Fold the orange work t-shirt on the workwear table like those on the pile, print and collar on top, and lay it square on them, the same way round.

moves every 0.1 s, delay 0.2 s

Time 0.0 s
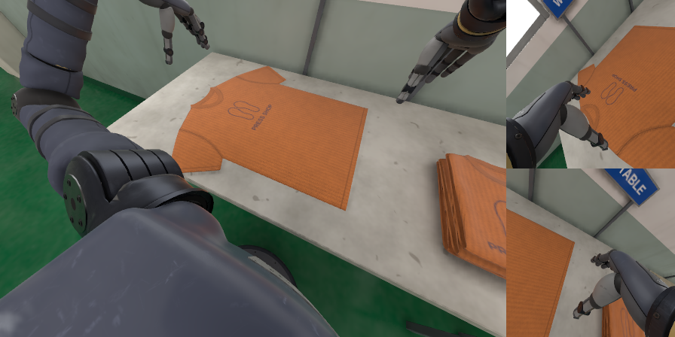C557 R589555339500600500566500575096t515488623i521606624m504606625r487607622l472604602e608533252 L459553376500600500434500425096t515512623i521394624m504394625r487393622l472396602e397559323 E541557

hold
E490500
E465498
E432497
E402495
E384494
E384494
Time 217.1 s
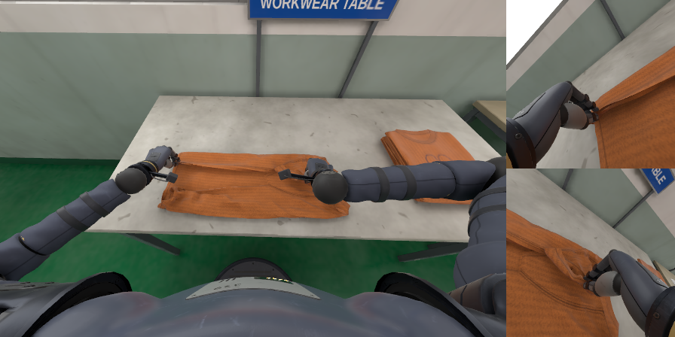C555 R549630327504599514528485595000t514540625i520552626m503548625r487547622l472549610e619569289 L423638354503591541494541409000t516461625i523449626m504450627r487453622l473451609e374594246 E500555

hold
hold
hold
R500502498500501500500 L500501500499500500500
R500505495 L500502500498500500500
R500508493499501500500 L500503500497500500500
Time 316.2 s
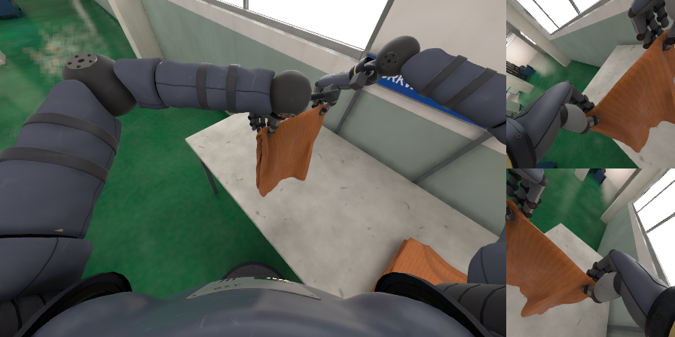C555 R556588371494600507433491574005t516532624i521553626m503551626r487548622l472549609e623549287 L513589347497600509523509403004t516467625i520446627m504449627r487453622l472451610e439541319 E500555

hold
hold
B500500497
B500500490
B500500481
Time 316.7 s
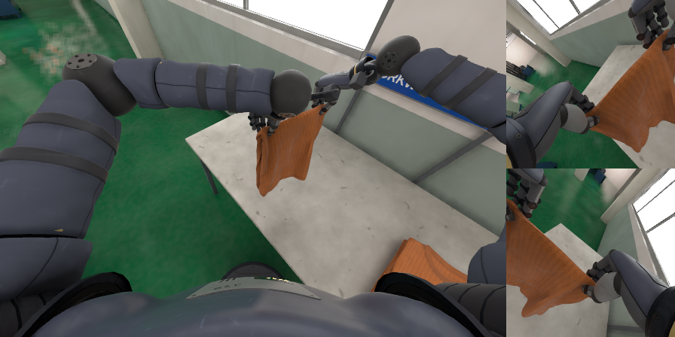C555 R556588371494600507433491574005t516532624i521553626m503551626r487548622l472549609e623549287 L513588347497600509523510403004t516467625i520446627m504449627r487453622l472451610e439541319 E500555

B500500471
R503500499 L502499499 B500500463
B500500455
R502499499 B500500448
R501499499 B500500442
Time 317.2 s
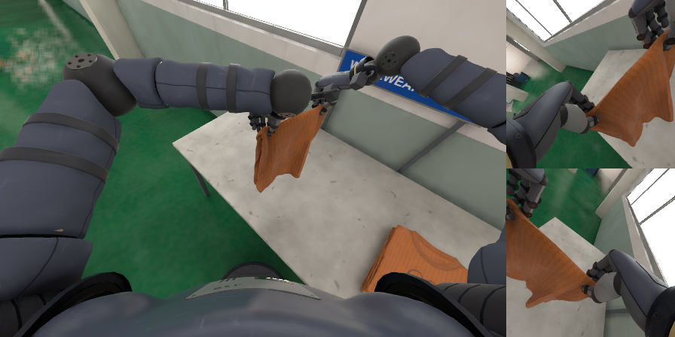C555 R556588371494600507433491574005t515532625i521553626m503551626r487548622l472549609e622549289 L513588347497600509523509403004t516467625i520446627m504449626r487453622l472451610e438541318 E500555

B500500436
L501499498 B500500431
R501499499 B500500426
B500500423
L500500499500501500500 B500500420
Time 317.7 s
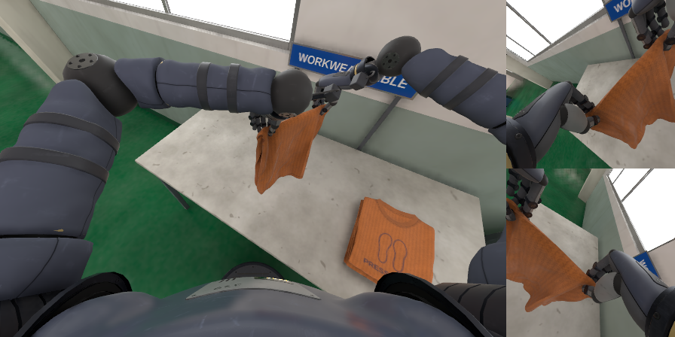C555 R556588371494600507433491574005t515532625i521553626m503551626r487548622l472549609e621549290 L513588347497600509523509403004t517467625i520446627m504450626r487453622l472451610e437541317 E500555

B500500418
R500499499 B500500418
B500500419
B500500420
B500500422
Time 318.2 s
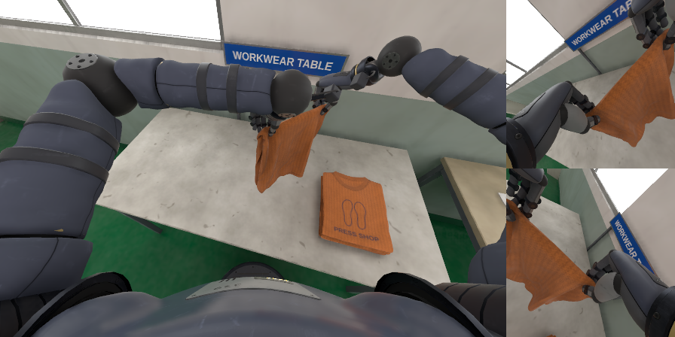C555 R556588371494600507433491574005t515532625i521553626m503551626r487548622l472549609e621549290 L513588347497600509523509403004t518467625i520447626m504450626r487453622l472451610e436541317 E500555

B500500426
L499499499 B500500431
B500500436
B500500442
R498499500i499487496 B500500448
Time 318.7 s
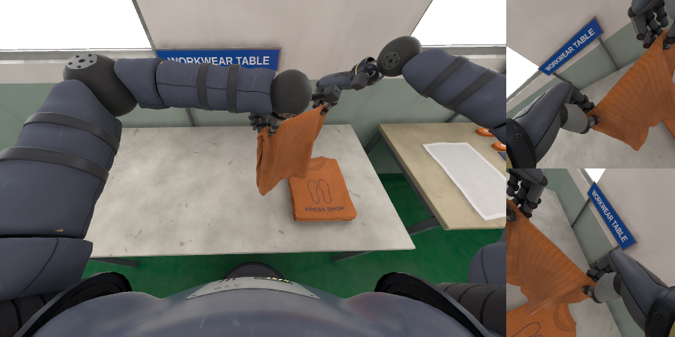C555 R556588371494600507433491574005t514532625i521553626m503551626r487548622l472549609e623549287 L513588347497600509523509403004t518467625i520447626m504450626r487453622l472451610e439541319 E500555

B500500456
Rt503520494 L498499500 B500500464
Rm502491496 B500500473
R498499500t503521493i498488495 B500500481
Rt503522493 B500500490
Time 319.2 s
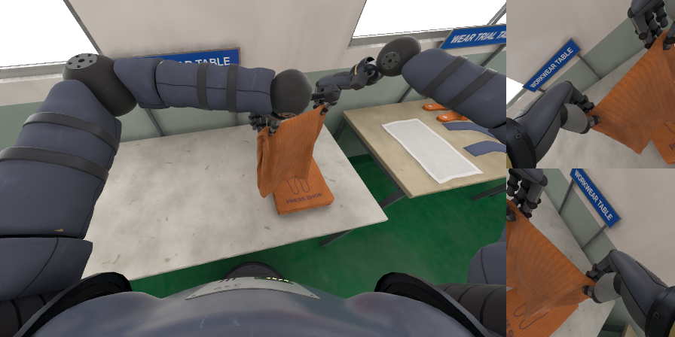C555 R556588371494600507433491574005t514531625i522551626m503550626r487548622l472549609e622549288 L513588347497600509523509403004t518467625i520447626m504450626r487453622l472451610e438541318 E500555

R498500500m500491496 L497500500500499499500
R498500500i497488495
L498500500500500500500
hold
hold
